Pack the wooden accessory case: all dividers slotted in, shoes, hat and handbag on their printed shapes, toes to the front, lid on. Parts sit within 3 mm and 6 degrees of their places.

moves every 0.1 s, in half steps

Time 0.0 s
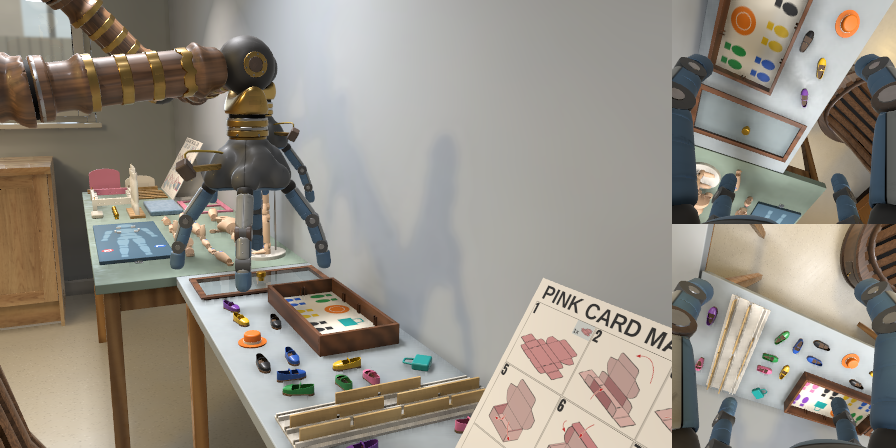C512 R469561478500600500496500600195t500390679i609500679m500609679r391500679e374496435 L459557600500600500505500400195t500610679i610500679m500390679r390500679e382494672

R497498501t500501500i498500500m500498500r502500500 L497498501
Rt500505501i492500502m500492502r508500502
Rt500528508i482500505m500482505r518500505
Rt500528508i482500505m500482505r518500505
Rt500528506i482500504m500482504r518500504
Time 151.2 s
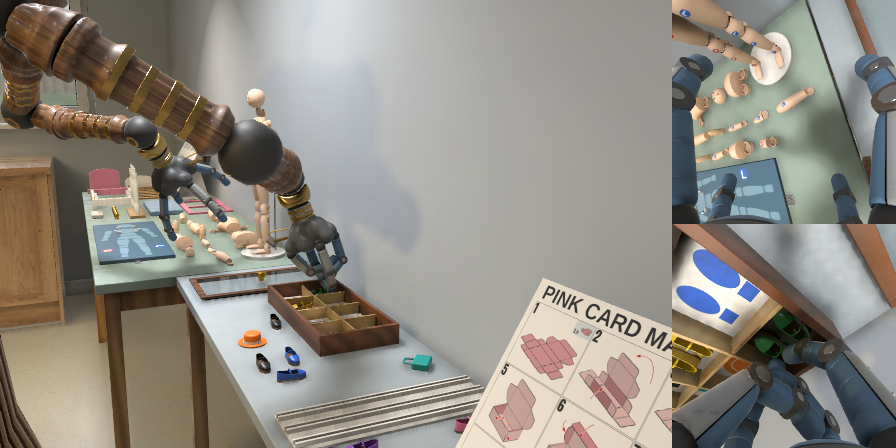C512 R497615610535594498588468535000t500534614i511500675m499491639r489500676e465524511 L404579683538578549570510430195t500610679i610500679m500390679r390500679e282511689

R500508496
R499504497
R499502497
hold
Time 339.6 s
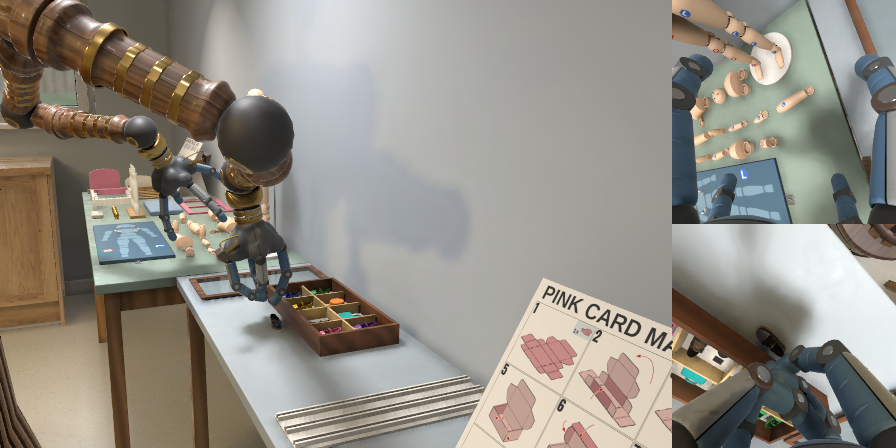C512 R462610574515599505469500595000t500535614i498500662m500492639r480500679e472514472 L404579683538578549570510430195t500610679i610500679m500390679r390500679e282511689

Ri488500488
Rt500499506i488500488
Ri488500488
Ri488500488
Ri488500488
R499502497505498499500t500500507i488500488
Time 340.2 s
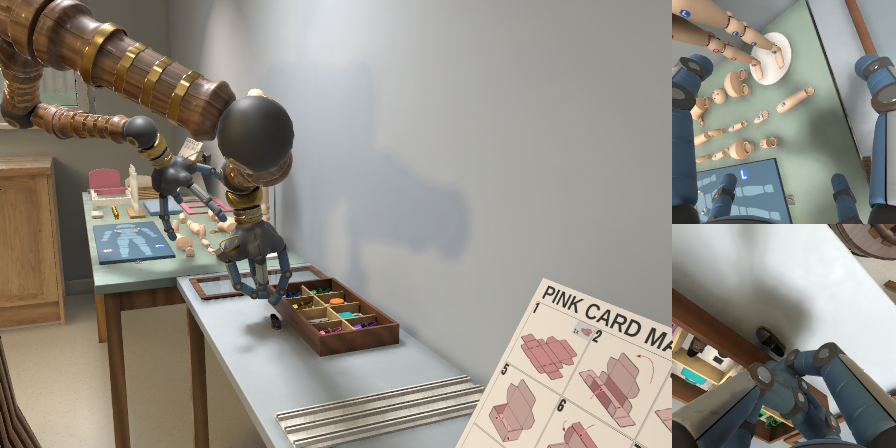C512 R462610574515599505469500595000t500535614i494499659m500492639r480500679e472514472 L404579683538578549570510430195t500610679i610500679m500390679r390500679e282511689

R499506497511496497500t500500508
R500516496i488501488
R499526495504500498500
R499528497i488501488
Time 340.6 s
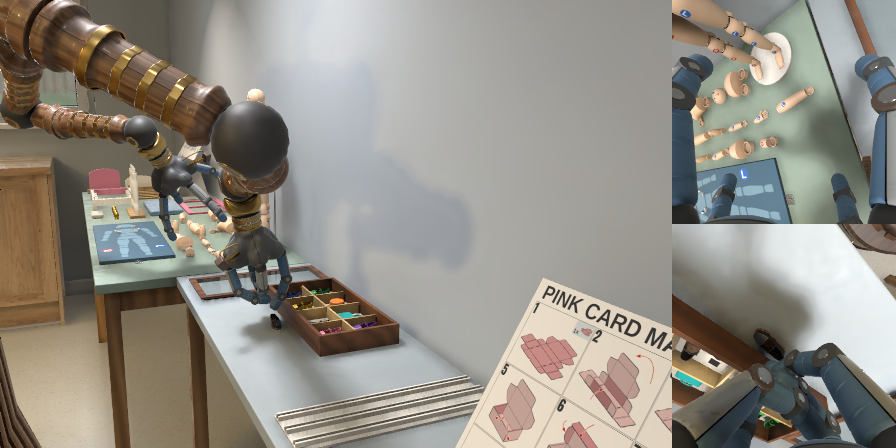C512 R462614574516598510467495594000t500535614i494500659m500493639r480500679e470517468 L404579683538578549570510430195t500610679i610500679m500390679r390500679e282511689

R498524499t500499507
R497514501t500499506
R498506499e501498505
R498502496t500499507
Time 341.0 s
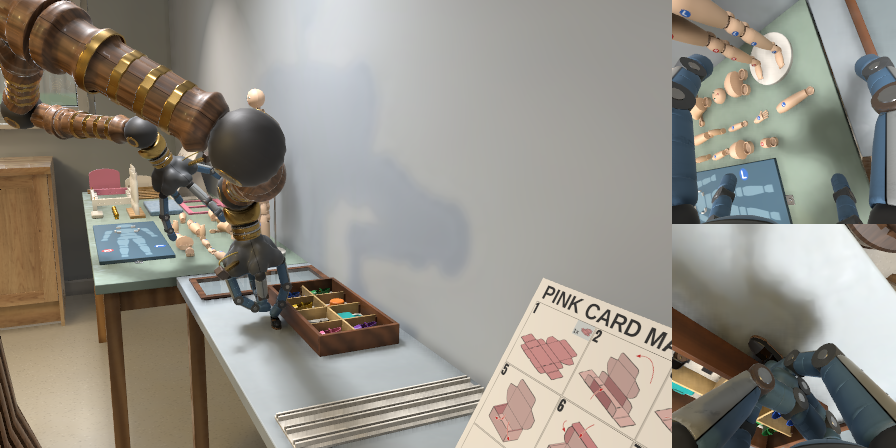C512 R462618574516598511467495594000t500535614i493500659m500492639r480500679e470518469 L404579683538578549570510430195t500610679i610500679m500390679r390500679e282511689

R496500495
R488500493t500499508
R482498491
R477498491
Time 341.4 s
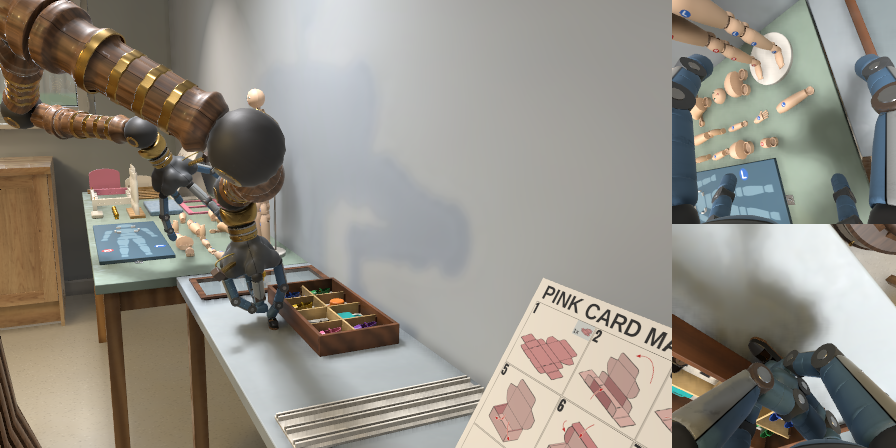C512 R460618573517598511467495594000t500535614i493499658m500492638r480500679e469519468 L404579683538578549570510430195t500610679i610500679m500390679r390500679e282511689

R477500491
R477500491t500499507
R477498491t500499506
R477498491r500500499
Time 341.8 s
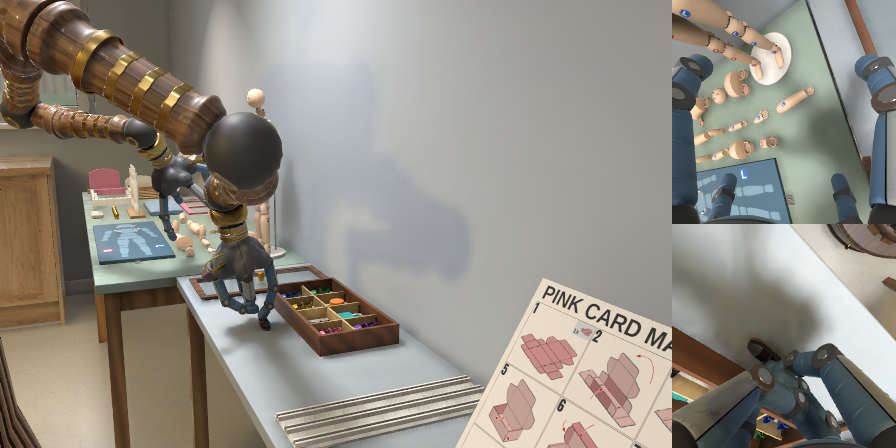C512 R456618572517598511467495594000t500535614i493499659m500493639r480500679e468520467 L404579683538578549570510430195t500610679i610500679m500390679r390500679e282511689

R479500492t500499507
R485500493
R490498497t500499508r500500501
R495492497
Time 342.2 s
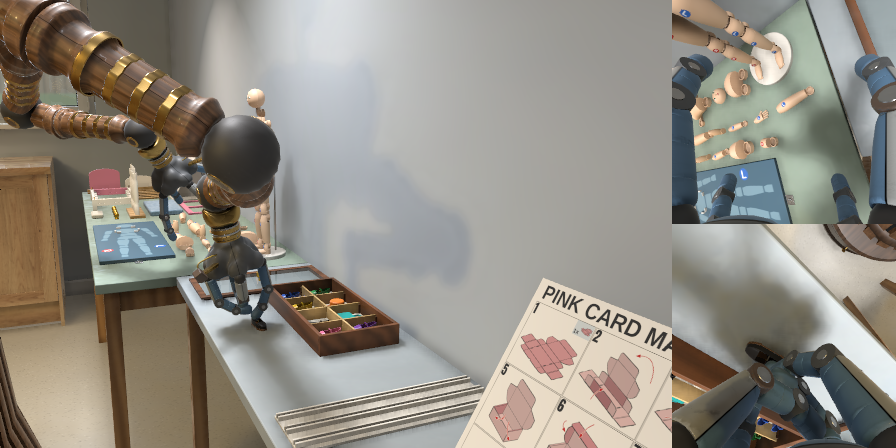C512 R452618571517598511467495594000t500535614i493499659m499492638r480500678e468521467 L404579683538578549570510430195t500610679i610500679m500390679r390500679e282511689

R499486497
R501482498
R499480497t500499507
Rt500499506
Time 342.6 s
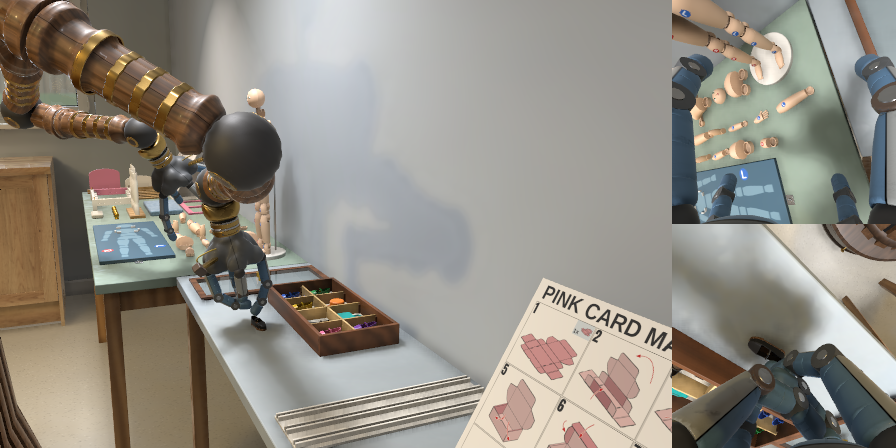C512 R452614571517598511467495594000t500535614i493499659m499492639r480500679e468519466 L404579683538578549570510430195t500610679i610500679m500390679r390500679e282511689

R499496497
Rt500499507
hold
R499498497t500499508
R499496497
R499492497
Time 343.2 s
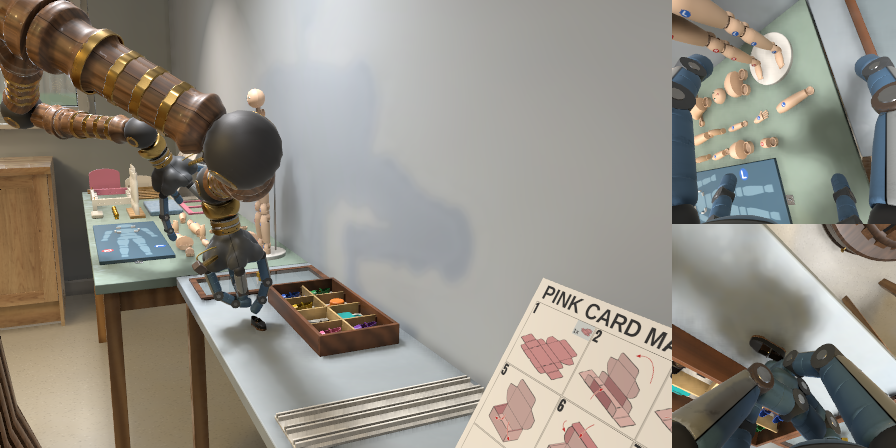C512 R452614571517598511467495594000t500535614i493499658m499492638r480500679e468519466 L404579683538578549570510430195t500610679i610500679m500390679r390500679e282511689

R499482497
R498472496501498503500t500499507e510480499
R501468498503494507500t500499506
R505468499503490511500
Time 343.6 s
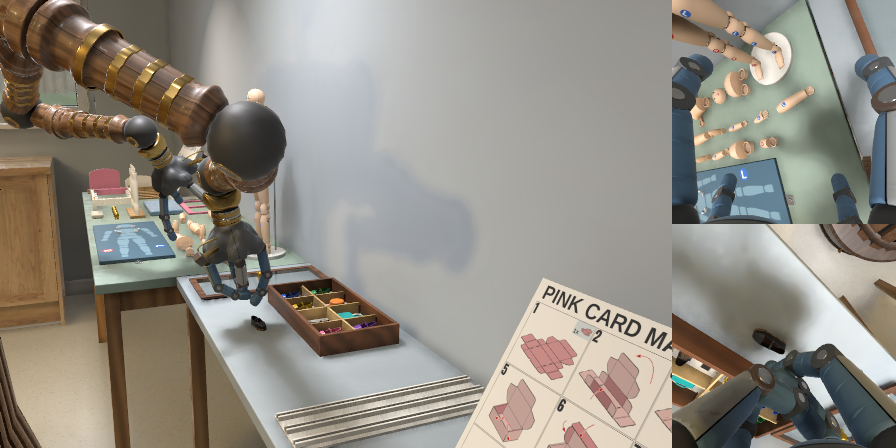C512 R452609571514598512466494594000t500535614i493499659m499492639r481500679e470515465 L404579683538578549570510430195t500610679i610500679m500390679r390500679e282511689

R513476498506484518500t500499507
R520486502509478524500
R523494504511476525500t500499508
R523502504512478526500
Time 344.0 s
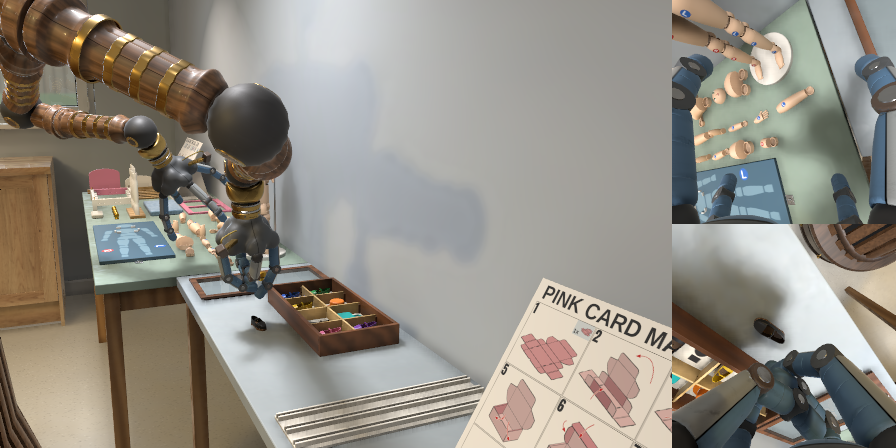C512 R455605571499599517455485588000t500535614i492499659m499492638r481500679e471510459 L404579683538578549570510430195t500610679i610500679m500390679r390500679e282511689

R516510505513482522500
R511512504510486515500
R505512503505492508500t500499507
R499510502t500499506
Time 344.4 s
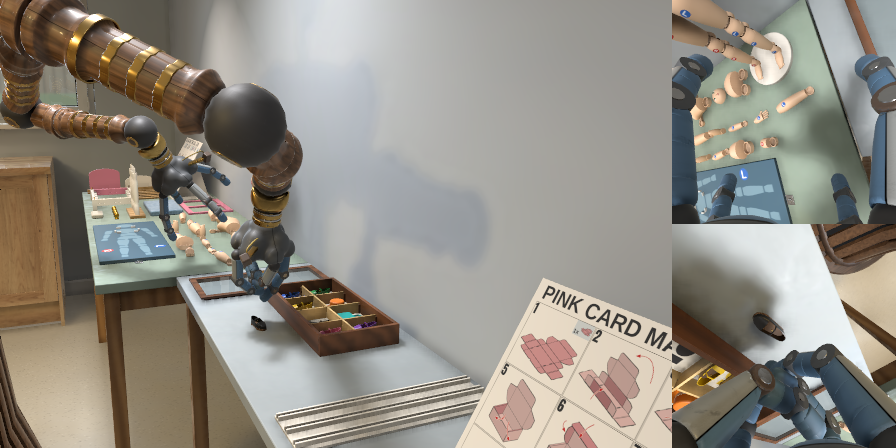C512 R458608573483596523448471580000t500535614i493499659m499492639r481500679e471510457 L404579683538578549570510430195t500610679i610500679m500390679r390500679e282511689

hold
Rt500499507
hold
Rt500499508
Ri501501504
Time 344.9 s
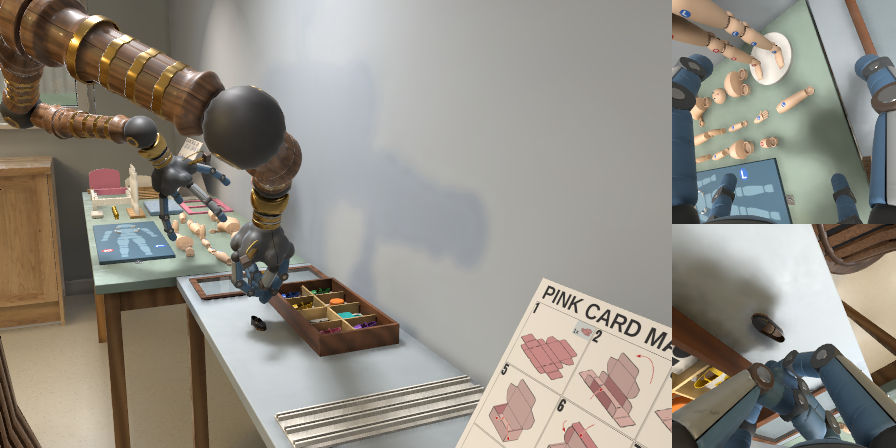C512 R457608573483596523448471580000t500535614i492499659m499492638r481500679e470511457 L404579683538578549570510430195t500610679i610500679m500390679r390500679e282511689

Ri513501511
Ri514501511
Rt500499506i514501510
R499500497i515500509
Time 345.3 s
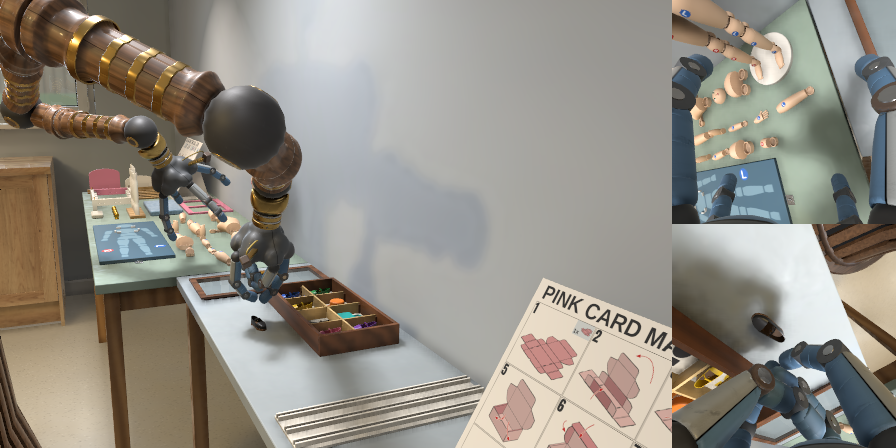C512 R457608573483596523448471580000t500535614i507500671m500493640r481500679e470511457 L404579683538578549570510430195t500610679i610500679m500390679r390500679e282511689

Ri513500508
Ri510500506
Rt500499507
hold
hold
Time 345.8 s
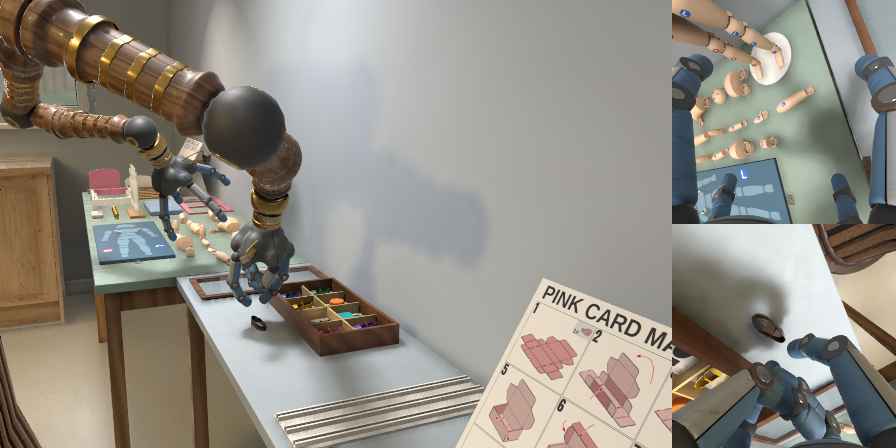C512 R457609573483596523448471580000t500535614i519500679m500492639r481500679e470511457 L404579683538578549570510430195t500610679i610500679m500390679r390500679e282511689

R500506496502498501500
R501516491502496501500
R502524489500496500500t500499506
R502528489500496500500
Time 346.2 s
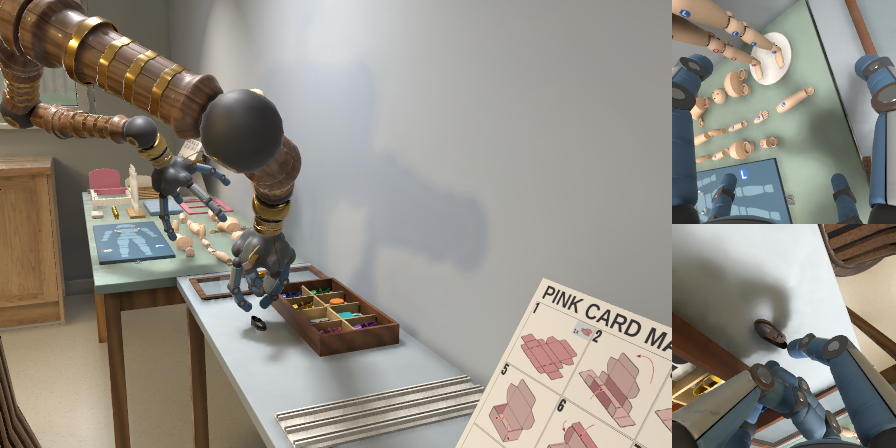C512 R458612572482596523446471579000t500535615i519500679m500492640r481500679e469512457 L404579683538578549570510430195t500610679i610500679m500390679r390500679e282511689

R500526493500496500500
R497520498
R495514501t500500507
R497510501
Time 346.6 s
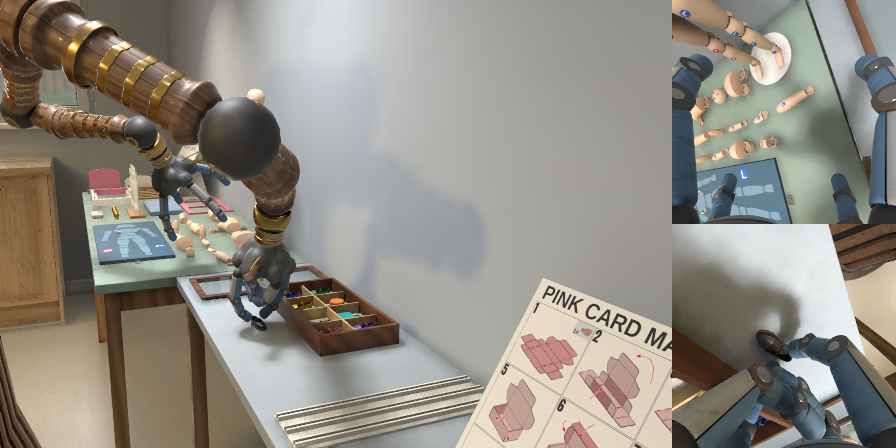C512 R457617572481596523445470578000t500535614i519500679m500492639r481500679e469515458 L404579683538578549570510430195t500610679i610500679m500390679r390500679e282511689

hold
R498500499
hold
Rt500499506
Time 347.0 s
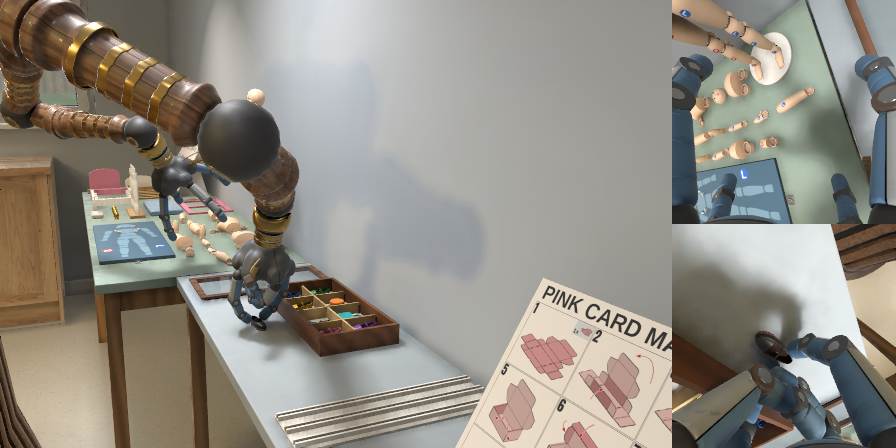C512 R457618572481596523445471578000t500535615i519500679m500493640r481500679e468515458 L404579683538578549570510430195t500610679i610500679m500390679r390500679e282511689

Rt500499505i493500499r507500499
Ri484500491r516500491
Rt500499506r516500491
Rt500499507i485500490r515500490
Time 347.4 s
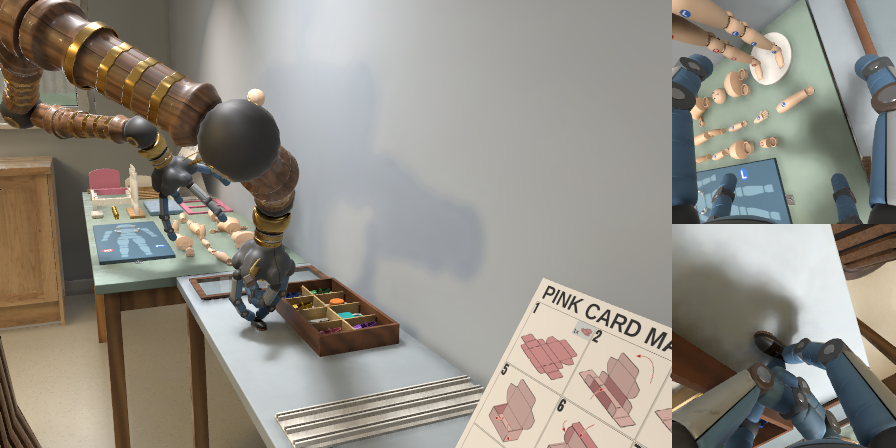C512 R457618572481596523445471578000t500535614i511500675m500492639r489500676e468515458 L404579683538578549570510430195t500610679i610500679m500390679r390500679e282511689

R499500497i485500490r515500490
hold
hold
Rr515499490
Rt500499506
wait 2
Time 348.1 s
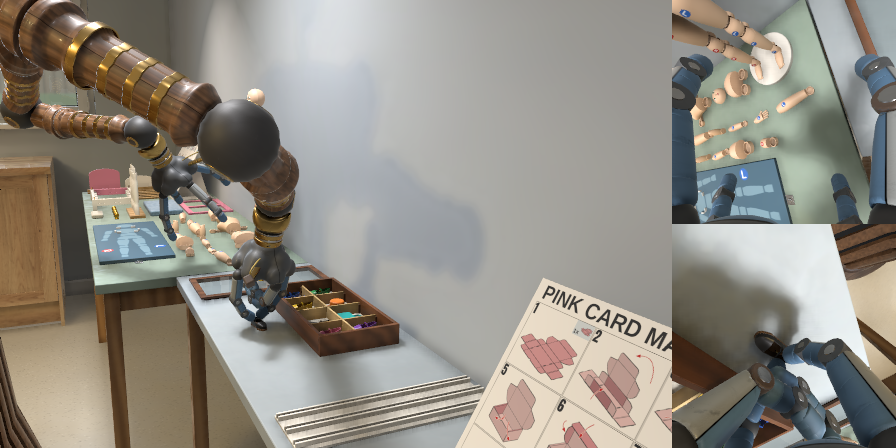C512 R457618572481596523445471578000t500535614i511500675m500492640r489500676e468515458 L404579683538578549570510430195t500610679i610500679m500390679r390500679e282511689

R499496497
R499490497
R499488497e506490501
R498490499
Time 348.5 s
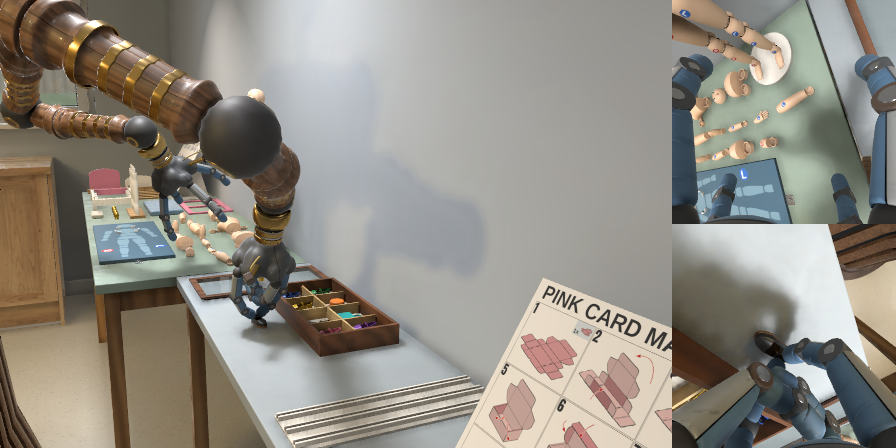C512 R458616572481596523445471578000t500535614i511500675m500492639r489500676e469514458 L404579683538578549570510430195t500610679i610500679m500390679r390500679e282511689

R498494499
R498496499
hold
hold
Ri493500499r507500499
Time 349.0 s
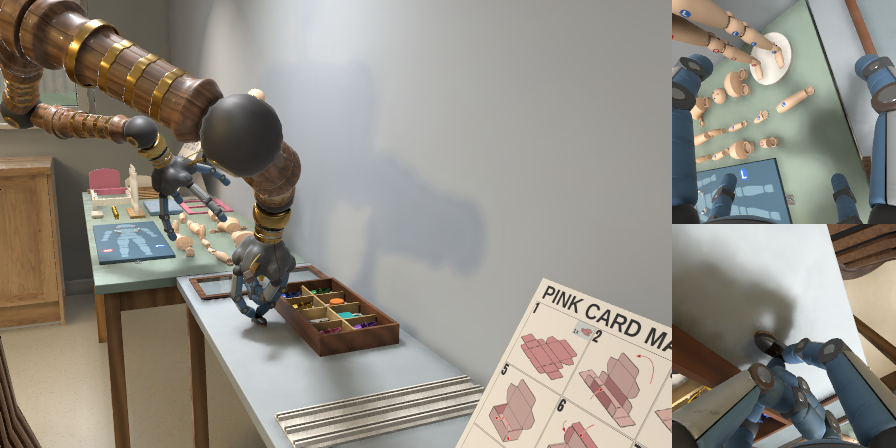C512 R458615572481596523445471578000t500534614i511500675m500492640r489500676e469514458 L404579683538578549570510430195t500610679i610500679m500390679r390500679e282511689

hold
Rt500500507r507501499
Ri493500499r507501499
hold
